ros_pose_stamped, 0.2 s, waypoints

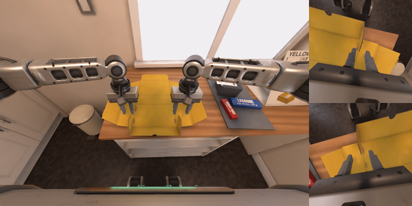R 376 -121 913, -16 2 -99, 0 100 2, 47. L 376 120 913, -16 -2 -99, 0 100 -2, 26. Base. Head 0 52. Camera 114 0 1308, 62 0 -79, 0 -100 0
right_pose: {position: {x: 0.3756, y: -0.1213, z: 0.9132}, orientation: {x: 0.000, y: -0.997, z: -0.009, w: 0.081}}
right_gripper: {position: 0.0469}
left_pose: {position: {x: 0.3763, y: 0.1203, z: 0.9126}, orientation: {x: 0.002, y: -0.997, z: 0.009, w: 0.082}}
left_gripper: {position: 0.0261}
base: {forward: 0.0000, left: 0.0000, turn_left: 0.000}
head: {pan: -0.001, tilt: 0.907}

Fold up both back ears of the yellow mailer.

right_pose: {position: {x: 0.4258, y: -0.1341, z: 0.9238}, orientation: {x: 0.000, y: -0.999, z: -0.018, w: 0.040}}
right_gripper: {position: 0.0524}
left_pose: {position: {x: 0.4259, y: 0.1309, z: 0.9232}, orientation: {x: 0.000, y: -0.999, z: 0.023, w: 0.036}}
left_gripper: {position: 0.0471}
